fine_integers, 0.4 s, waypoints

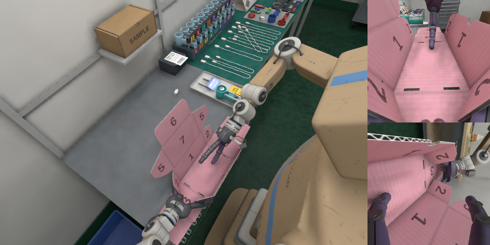R 347 -2 880, 15 85 -50, 9 50 86, 126, tips 0 -75 146, 0 74 147. L 352 91 818, 0 -94 -34, -100 0 0, 126, tips 0 81 139, 0 -75 143. Base. Camera 179 316 1644, 37 -45 -81, -82 -56 -7
34701,-234,87999,2259,26439,15192,12610,0,-7480,14563,0,7373,14670,35165,9100,81838,14586,-14638,10286,12610,0,8092,13917,0,-7496,14331,0,0,0

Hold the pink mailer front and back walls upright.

34561,-454,87092,2208,26401,15195,12610,0,-9405,13525,0,7360,14675,34628,9106,81649,14586,-14657,10208,10855,0,4926,15181,0,-3665,15263,50,-1,2
